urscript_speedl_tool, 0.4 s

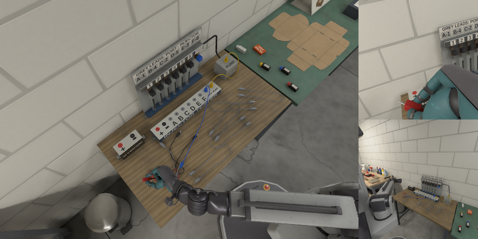R -138 869 148, -79 60 -8, -16 -8 98, 0, tips 16 38 122, 16 61 122, 7 33 70, -8 29 64, -17 31 57. Base. Camera 1949, -2 90 43, 100 2 0

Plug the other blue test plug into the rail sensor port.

speedl(in_tool([0.000, -0.057, 0.088, 0.10, -0.07, -0.04]), a=5)
rq_move(255)
set_thumb([0.000, 0.000, 0.000])
set_index([0.000, 0.000, 0.000])
set_middle([0.000, 0.000, 0.000])
set_ring([0.000, 0.000, 0.000])
set_little([0.000, 0.000, 0.000])
set_base([0.000, 0.000, 0.000])
